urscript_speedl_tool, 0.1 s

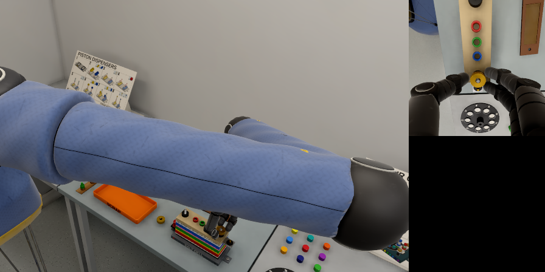R 109 821 704, 0 100 2, 63 -2 78, 27, tips 0 -26 177, 15 23 178, -15 24 178. Base. Camera 948, 4 56 83, 100 -7 0

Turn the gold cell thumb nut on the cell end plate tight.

speedl(in_tool([-0.007, 0.001, -0.002, 0.01, 0.05, -1.75]), a=5)
rq_move(206)
set_thumb([0.000, 0.000, 0.000])
set_index([0.000, 0.000, 0.000])
set_middle([0.000, 0.000, 0.000])
set_base([0.000, 0.000, 0.00])
